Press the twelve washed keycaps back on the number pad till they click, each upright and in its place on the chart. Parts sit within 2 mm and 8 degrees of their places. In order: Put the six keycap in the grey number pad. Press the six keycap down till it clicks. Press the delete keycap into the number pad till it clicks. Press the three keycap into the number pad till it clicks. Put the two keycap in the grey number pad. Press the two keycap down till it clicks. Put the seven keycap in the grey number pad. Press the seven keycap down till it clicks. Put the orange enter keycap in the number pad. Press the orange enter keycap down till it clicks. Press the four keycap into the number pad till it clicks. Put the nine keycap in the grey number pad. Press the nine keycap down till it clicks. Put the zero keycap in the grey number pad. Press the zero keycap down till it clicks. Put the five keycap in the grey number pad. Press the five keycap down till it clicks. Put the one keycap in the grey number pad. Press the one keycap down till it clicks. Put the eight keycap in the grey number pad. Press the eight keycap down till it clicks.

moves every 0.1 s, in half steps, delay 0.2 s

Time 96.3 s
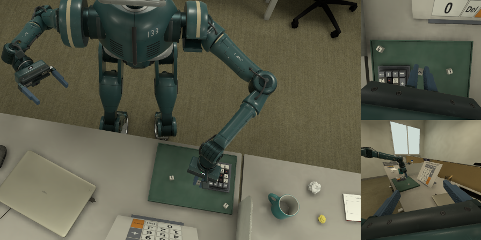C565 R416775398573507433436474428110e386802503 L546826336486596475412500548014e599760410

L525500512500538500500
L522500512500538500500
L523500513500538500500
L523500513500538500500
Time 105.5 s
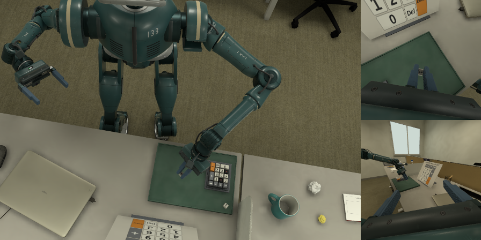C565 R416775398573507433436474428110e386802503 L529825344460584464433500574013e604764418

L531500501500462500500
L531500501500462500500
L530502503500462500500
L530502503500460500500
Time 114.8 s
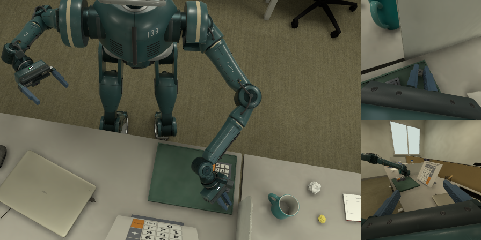C565 R416775398573507433436474428110e387802503 L573833316551569449431498428013e588773403

L470466530500532500500
L461480540500538500500
L456490546500538500500
L453498549500538500500
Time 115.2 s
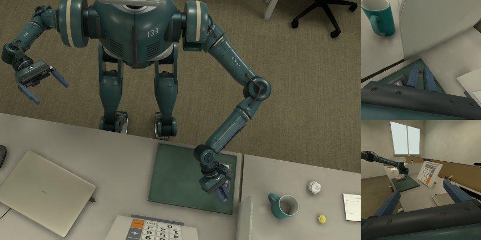C565 R416775398573507433436474428110e387802503 L567825323538568438416498446013e597768410

L450500549500538500500
L450500549500538500500e527486533
L452502551501538501500
L453504549501538501500
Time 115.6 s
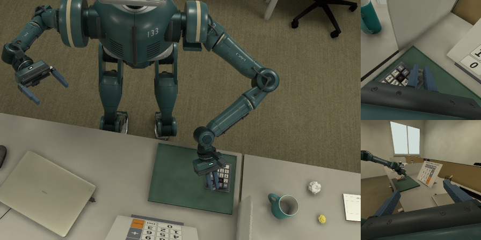C565 R416775398573507433436474428110e387802503 L556824334519568429404498472013e604766418

L453510549500538500500
L457522542500540500500
L465532536500538500500
L476534527500528500500
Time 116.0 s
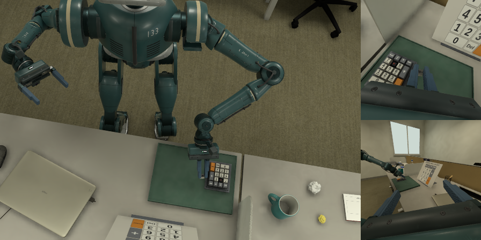C565 R416775398573507433436474428110e387802504 L546826345498568427400498501013e608766425

L484530518500518500500e504522517
L493518507500510500500e501524514
L499506501
hold
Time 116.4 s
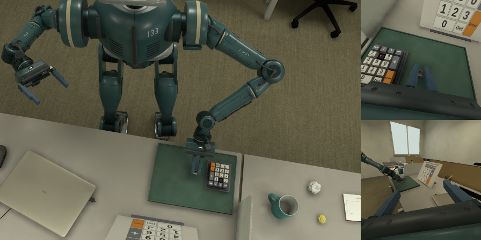C565 R416775398573507432436474428110e387802503 L542832349486568428401498517013e609769429

hold
L499506499e497518506
L500510500e498530514
L501510501e498528514
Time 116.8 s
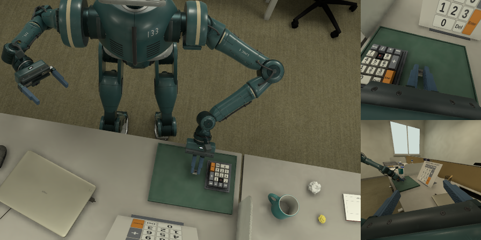C565 R416775398573507433436474428110e387802503 L542833349486567427402498517013e609771430

L503506500500498500510e498518509
L500504500500498500508e499510504
L500502500500500500500
L500500500
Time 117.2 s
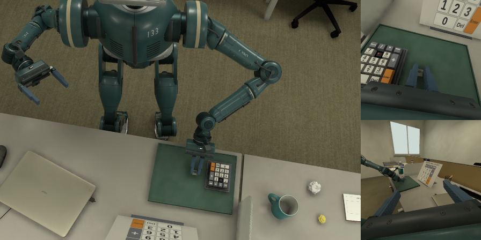C565 R416775398573507433436474428110e387802503 L543834349487568427401498516021e609775432

L500498500
L500494500
L500488500
L500484500
L499484499
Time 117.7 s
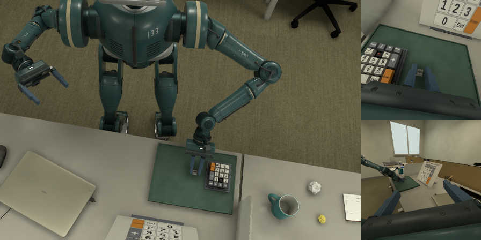C565 R416775398573507433436474428110e387802503 L543833349486568428401498516021e609775432

L499490499
hold
hold
L500500500503492500500
